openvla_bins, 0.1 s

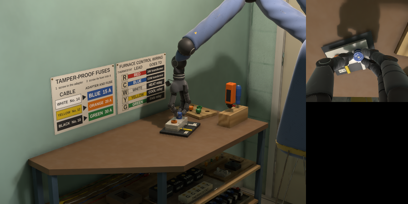R 133 52 2327, 1 96 29, 71 -21 67, 19, tips 0 -20 176, 15 21 178, -15 23 178. Camera 808, -1 -96 -29

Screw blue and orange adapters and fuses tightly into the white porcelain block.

128 128 128 128 166 140 8 128 128 128 128 128 128 128 128 128
